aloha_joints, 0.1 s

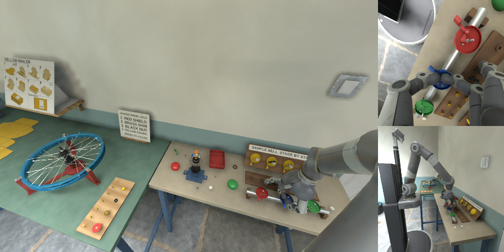R joints 40 15 15 125 -14 48 -60, 435 -174 54, 0 5 -100, 92 38 3, 1, tips 0 -14 159, 30 95 176, 0 10 161, -30 94 177. Torso joints 653. Base. Camera 24 175 735, 76 17 -62, 22 -98 0
[0.704, 0.257, 0.260, 2.186, -0.243, 0.846, -1.052, 0.00, 0.000, -0.014, 0.159, 0.030, 0.095, 0.176, 0.000, 0.010, 0.161, -0.030, 0.094, 0.177, 0.653, 0.000, 0.000, 0.000]

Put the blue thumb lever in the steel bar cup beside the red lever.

[0.704, 0.257, 0.260, 2.186, -0.243, 0.846, -1.052, 0.00, 0.000, -0.009, 0.155, 0.030, 0.094, 0.176, 0.000, 0.005, 0.159, -0.030, 0.094, 0.177, 0.653, 0.000, 0.000, 0.000]
